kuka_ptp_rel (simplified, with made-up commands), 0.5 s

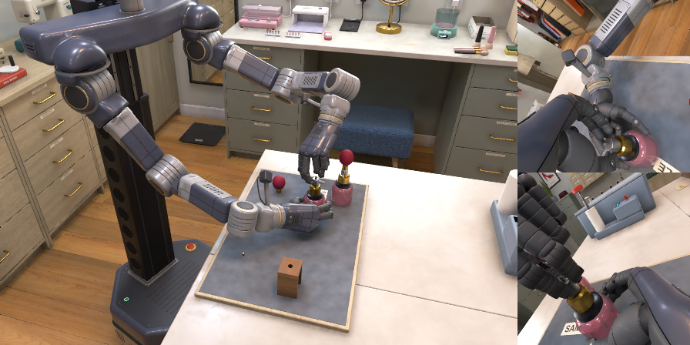R joints -22 39 34 57 50 -72 -7, 606 43 54, -21 90 -38, 97 23 0, 52, tips 16 12 125, 24 80 125, 6 79 125, -10 43 56, -22 42 50. L joints 16 72 -49 56 82 -87 -72, 601 51 137, 20 -2 -98, 16 99 1, 25, tips 15 -27 125, 24 -67 125, 6 -66 126, -10 -40 65, -21 -39 59. Torso joints 578. Base. Camera 1031 -755 767, -50 66 -56, 80 60 -1

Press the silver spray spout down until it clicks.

R: PTP_REL {A1 -0.03, A2 -0.02, A3 0.00, A4 0.06, A5 0.00, A6 0.00, A7 0.03}
R: GRIP(37.1)
L: PTP_REL {A1 -3.27, A2 3.55, A3 0.85, A4 -8.26, A5 2.18, A6 -4.33, A7 0.04}
L: GRIP(5.0)
L: SET_thumb({thumb_x 0.0, thumb_y -7.4, thumb_z 0.0})
L: SET_index({index_x 0.1, index_y 8.1, index_z 0.1})
L: SET_middle({middle_x 0.0, middle_y 7.1, middle_z 0.1})
L: SET_ring({ring_x 0.0, ring_y 0.0, ring_z 1.0})
